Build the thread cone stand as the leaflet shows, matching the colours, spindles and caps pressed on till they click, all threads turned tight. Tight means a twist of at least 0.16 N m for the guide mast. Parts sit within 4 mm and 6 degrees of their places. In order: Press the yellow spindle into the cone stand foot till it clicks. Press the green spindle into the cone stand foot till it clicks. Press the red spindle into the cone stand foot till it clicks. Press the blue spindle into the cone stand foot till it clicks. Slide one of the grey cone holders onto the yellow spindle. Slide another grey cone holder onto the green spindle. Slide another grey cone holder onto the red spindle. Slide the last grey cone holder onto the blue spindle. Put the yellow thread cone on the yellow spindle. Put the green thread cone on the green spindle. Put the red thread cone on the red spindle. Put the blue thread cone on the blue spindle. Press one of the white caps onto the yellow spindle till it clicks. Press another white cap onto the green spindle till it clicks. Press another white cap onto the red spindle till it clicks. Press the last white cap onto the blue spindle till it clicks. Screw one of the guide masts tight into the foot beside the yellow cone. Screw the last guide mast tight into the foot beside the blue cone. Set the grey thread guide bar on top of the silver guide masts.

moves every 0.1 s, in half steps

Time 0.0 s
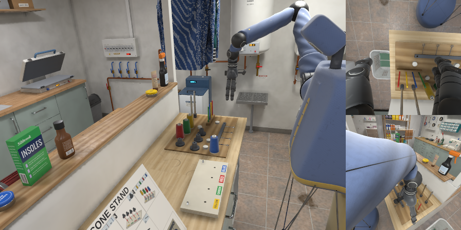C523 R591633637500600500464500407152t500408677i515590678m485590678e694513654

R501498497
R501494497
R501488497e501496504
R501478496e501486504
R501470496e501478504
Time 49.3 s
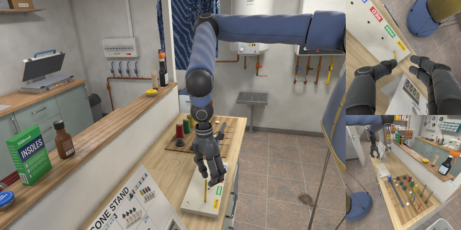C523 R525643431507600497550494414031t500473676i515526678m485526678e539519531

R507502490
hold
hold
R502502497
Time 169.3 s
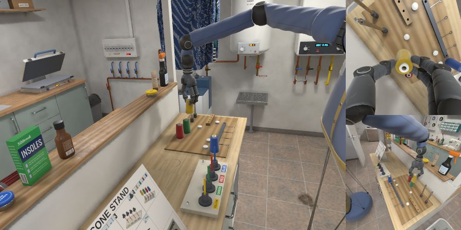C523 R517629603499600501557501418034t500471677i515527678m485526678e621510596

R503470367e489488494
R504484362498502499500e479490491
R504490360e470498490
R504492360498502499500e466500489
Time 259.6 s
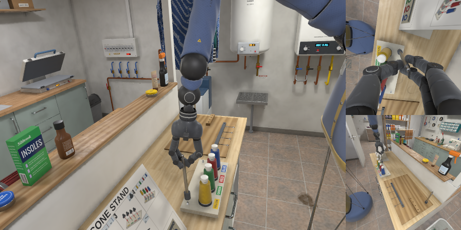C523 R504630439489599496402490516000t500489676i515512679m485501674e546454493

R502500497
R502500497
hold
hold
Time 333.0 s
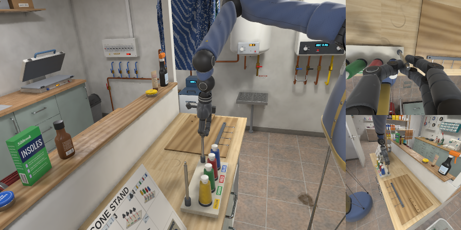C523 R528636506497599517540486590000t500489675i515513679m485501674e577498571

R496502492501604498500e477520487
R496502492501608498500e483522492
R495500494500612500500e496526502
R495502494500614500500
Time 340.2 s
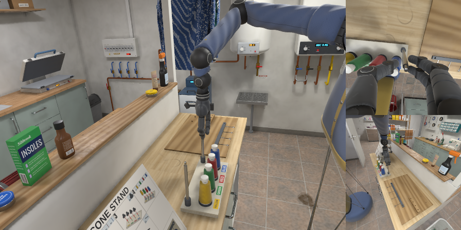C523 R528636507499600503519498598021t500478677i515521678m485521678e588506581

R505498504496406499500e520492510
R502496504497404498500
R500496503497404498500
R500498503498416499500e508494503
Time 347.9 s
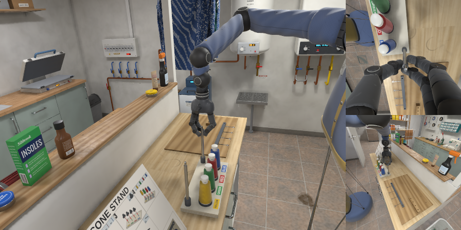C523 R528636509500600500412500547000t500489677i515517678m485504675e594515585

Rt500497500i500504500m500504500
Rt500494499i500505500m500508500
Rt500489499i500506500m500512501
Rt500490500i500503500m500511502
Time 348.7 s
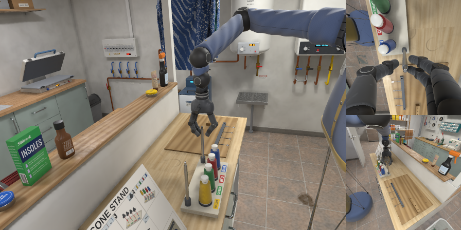C523 R528636509500600500411500545021t500477676i515522678m485520678e594515585

R498498499500446500500i500499500
R496498499500424500500e500492500
R496498499500410500500
R497496498500402500500e498486499
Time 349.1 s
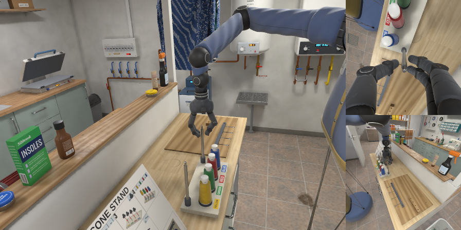C523 R527636510500600500400500496021t500477676i515521678m485521678e593513585

R498498496500400500500
R495496496500402500500e497486498
R495498496500402500500
R496496495500402500500e495484494
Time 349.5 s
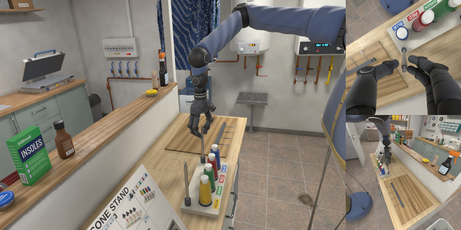C523 R526636510500600500428500431021t500477676i515521678m485521678e592510583

R496498492500402500500
R496496492500402500500
R499496492500402500500e495488496
R502498491500402500500
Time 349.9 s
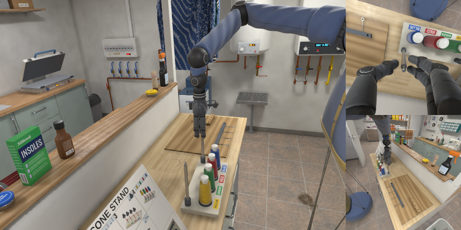C523 R525636509500600500483500402021t500477676i515521678m485521678e590507582

R502496491500402500500e497486498
R502498491500402500500e495484494
R502496491500402500500e495482494
R504498491498402499500e496486495
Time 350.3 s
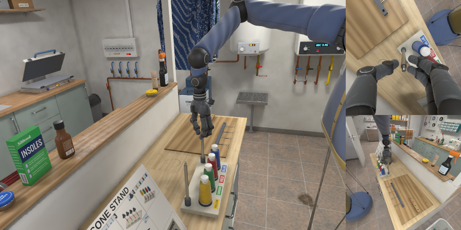C523 R525637507500600500559500420021t500477676i515521678m485521678e588503580

R503496492498402499500e498486496
R505496494500402500500e498486496
R506496495500402500500e498488496
R506498495500402500500e498486496
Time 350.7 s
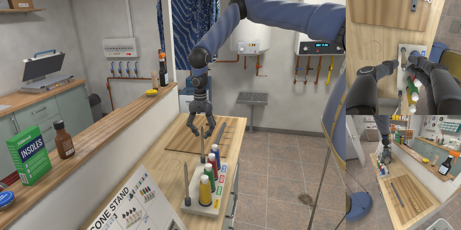C523 R526636506500600500598500479021t500477676i515521678m485521678e587500578

R506498495500402500500e500488497
R507496498499402502500e504486498
R507496498498402499500
R508498499498402499500
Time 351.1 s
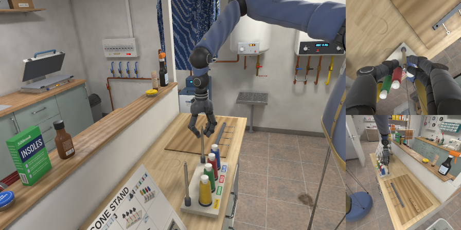C523 R527636506500600500587500549021t500477676i515521678m485521678e586496577

R506498499500402500500e503488500
R506496502500402500500
R506496502500400500500e502482497
R506498502500400500500
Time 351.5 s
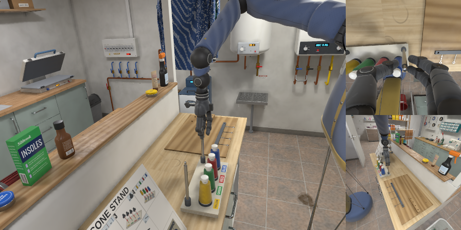C523 R528637507500600500533500594021t500477676i515521678m485521678e586492576

R504496501500402500500e502484497
R502496501498402499500
R502498504498402499500e501484496
R500498503500404500500
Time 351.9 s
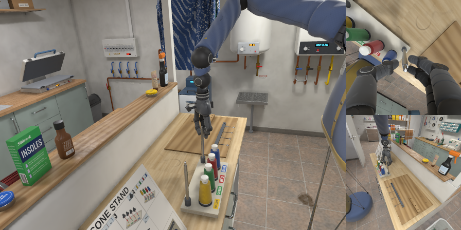C523 R529637508500600500471500596021t500477676i515521678m485521678e586488574

R499496502500418500500e510516513
R502496501500438500500e512518514
R503498502500466500500
R500496497500486500500
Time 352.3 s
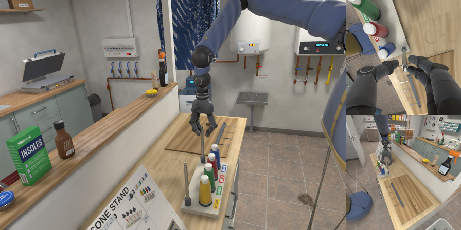C523 R529636509500600500425500566021t500477676i515521678m485521678e587489575

R501498496500498500500
hold
Rt500503500i500497500m500496500
R500496497t500504500i500496500m500495500
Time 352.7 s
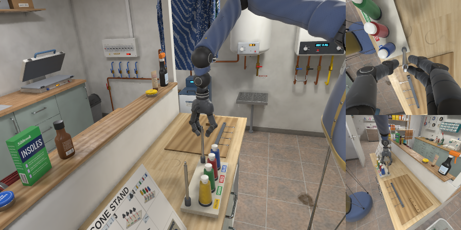C523 R529636509500600500424500565020t500478676i515521678m485520678e587489575

R501494496i500496500m500495500
R501496496t500504500i500496500m500495500
Rt500504500i500496500m500495500
Ri500499500m500495500e500500500
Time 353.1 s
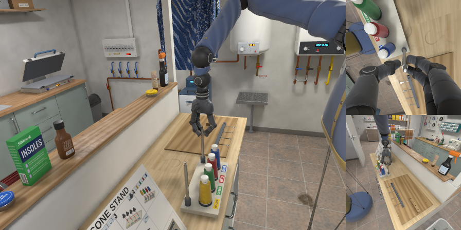C523 R528636509500600500424500566010t500483676i515516678m485514678e586489575

Rt500504501i500501500m500495500
R502498497t500504501m500495500
Rt500504500m500496500
Rt500506500
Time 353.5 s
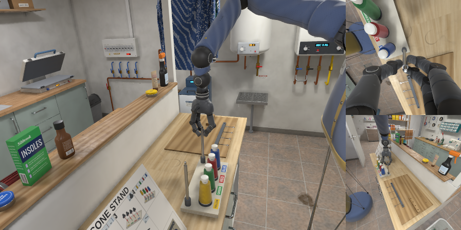C523 R528636509500600500424500566003t500487677i515517678m485508678e586488575

Rt500504498i500497499m500498499
Rt500507496i500493498m500495497
R500498497500504500500t500510494i500490496m500492496
R501498496500524500500t500508496i500492497m500495498e511536518
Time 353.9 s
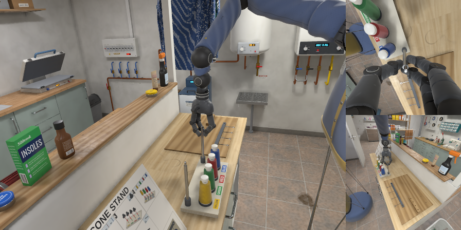C523 R528637508500600500426500568000t500489676i515516677m485503676e586489575

R501496496500548500500t500505498i500495499m500499500e516548525
R502496494500572500500t500504499i500496499m500501501
R502496491502590501500
R502498491502598501500t500506497i500496498m500499499e501520506
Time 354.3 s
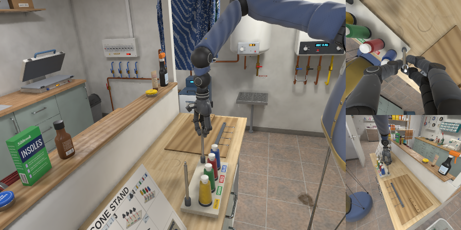C523 R529636508500600500473500596000t500489676i515516678m485504677e588496578

R502498491502598501500t500507497i500494498m500498499
R500498490500598500500t500509496i500493497m500497498
R500498493500598500500i500492497m500496498e500522503
R500498493500598500500t500510495i500491497
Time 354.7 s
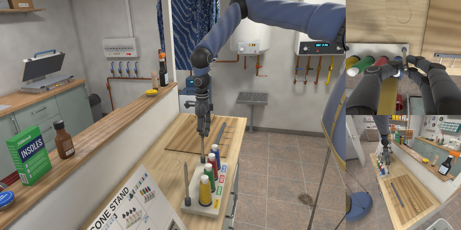C523 R528637507500600500543500590000t500490676i515516678m485503676e588499579

R500496493501598498500
R499498494501600498500e501520506
R498498493500600500500
R499496494502598501500e502516504
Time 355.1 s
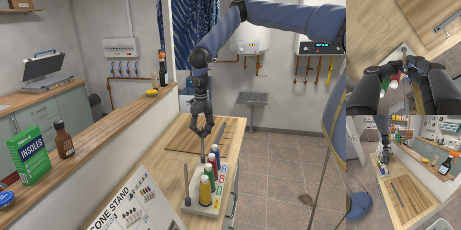C523 R527637506500600500592500539000t500490676i515516678m485503676e588503580

R499498494500598500500
R498498496500598500500
R500498497500600500500e504520505
R500498497501598498500
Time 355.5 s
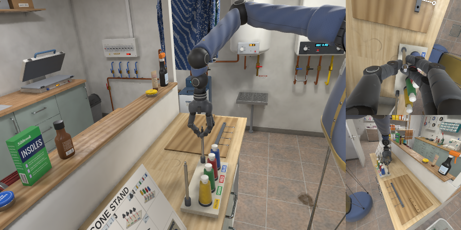C523 R526637507500600500597500477000t500489676i515515678m485502676e589507581

R500498497500596500500e503514502
R500498497500596500500e505502504
R501496498500596500500
R501498498500598500500e505512504
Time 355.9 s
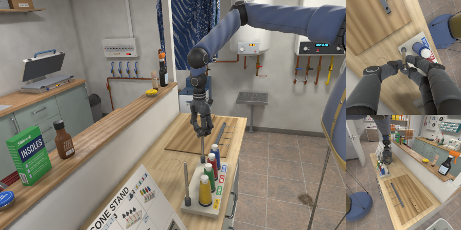C523 R525637508500600500552500414000t500489676i515515677m485502675e589508582

R502498497500598500500
R504496498500598500500
R504498498500598500500e508518506
R504498498500598500500
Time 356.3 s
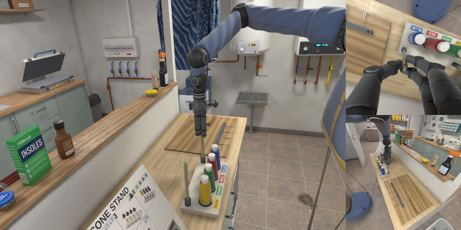C523 R525637509500600500483500402000t500488676i515514677m485502675e591511583

R505498496500598500500
R505498496500600500500e510518507
R505498496501600498500
R506498495500598500500
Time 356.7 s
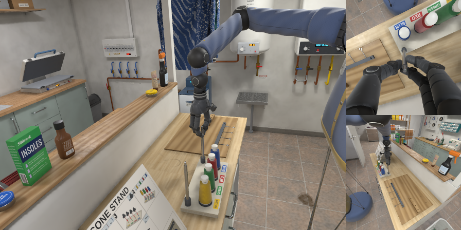C523 R526637510500600500422500438000t500488676i515514677m485502675e592513584

R508498493502598501500e510518507
R508498493502598501500e506512505
R506498492500598500500e508512506
R506498492500598500500e510518507
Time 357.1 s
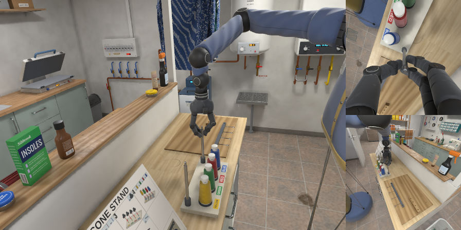C523 R528637510500600500400500505000t500489676i515515678m485502675e593516585

R504498491500588500500e505500504
R503498492500570500500e503494502
R500496493500544500500
hold
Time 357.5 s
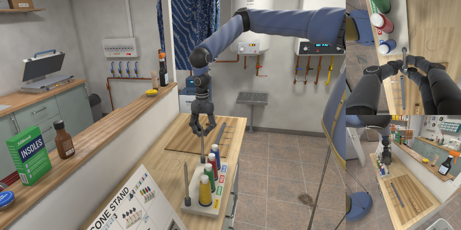C523 R528637509500600500411500546000t500489676i515515678m485502675e593516585

hold
Rt500509496i500492497
Rt500504499i500496499m500499500
Rt500499500i500501500m500501500
Rt500498500i500502500m500502500
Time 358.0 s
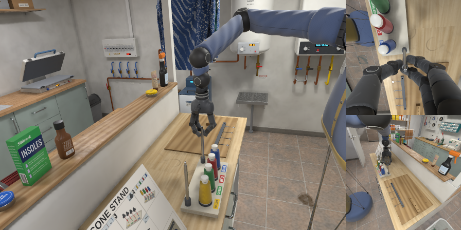C523 R528637509500600500412500547000t500488676i515516678m485502676e593516585

R501498496t500497500i500503500m500503500
Rt500497500i500504500m500504500
Rt500492500i500507500m500514501
Ri500504500m500514502
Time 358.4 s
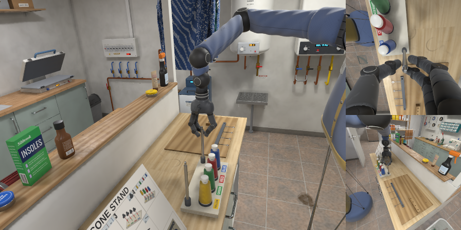C523 R528637509500600500412500547008t500484676i515520678m485508676e593516585

Rt500494500i500501500m500512502
Rm500507501
hold
R500498497500484500500
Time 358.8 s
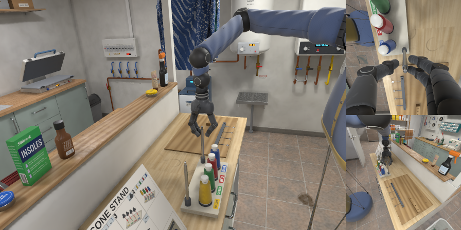C523 R528637509500600500411500546021t500478676i515522678m485520677e593516585

R498498499500460500500
R498496499500434500500e500492497
R497496500500414500500
R496496499500404500500e500488500
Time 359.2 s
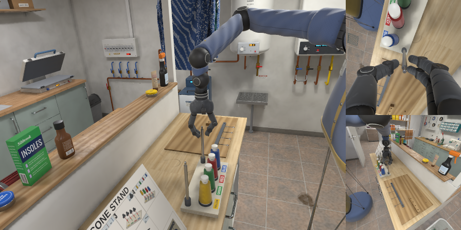C523 R527637509500600500400500495021t500478676i515522678m485521677e593515585

R497496498500402500500
R495498496500402500500e495488496
R496498495500402500500
R495496494500402500500e495486496
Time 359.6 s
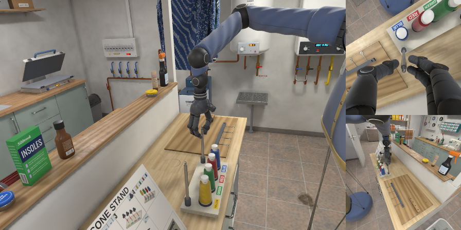C523 R526637509500600500428500431021t500478676i515522678m485521677e592512584

R498498493500402500500e497486498
R498498493500402500500
R498496493500402500500e497490498
R498496493500402500500
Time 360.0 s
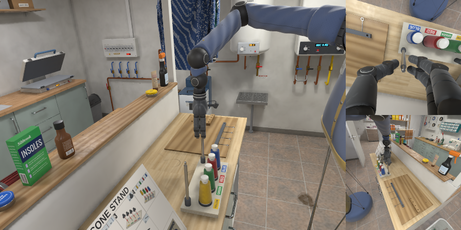C523 R525637508500600500491500400021t500478676i515522678m485521677e590509582

R499496492500402500500e493482492
R500498490500402500500
R503496490500402500500
R504496491498402499500e496484495
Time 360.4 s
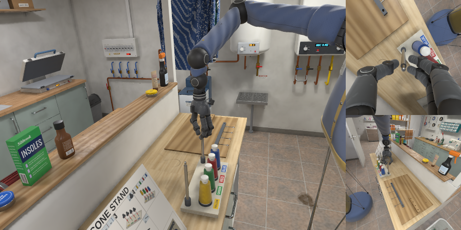C523 R525637507500600500552500414021t500478676i515522678m485521677e588505580

R505496494498402499500
R505498494500402500500
R505498494500402500500e496486495
R506496495500402500500e498484496
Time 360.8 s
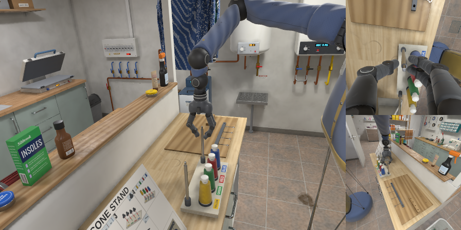C523 R526637506501600500598500479021t500478676i515521678m485521677e587501579

R506496495500402500500e500486497
R508498496500402500500e501488498
R508498496500402500500e503486500
R507496498498402499500e504486501
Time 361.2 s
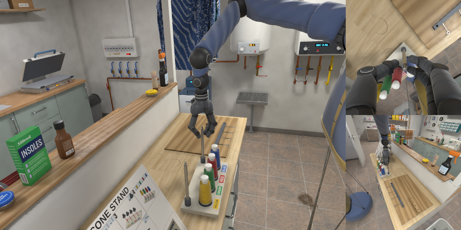C523 R527637506500600500592500540021t500478676i515521678m485521677e586497577

R508498499498402499500
R507498500500402500500e502484497
R504496501499400502500
R504496501500400500500
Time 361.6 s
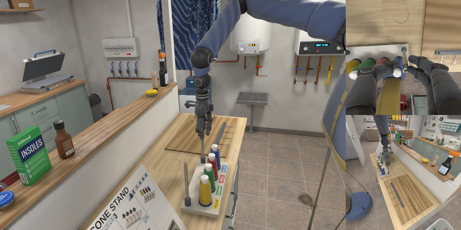C523 R528637507500600500533500594021t500478676i515521678m485521677e586494576

R505496504500402500500e502486497
R502496504500402500500
R500496503498402499500e501482496
R502498504498402499500
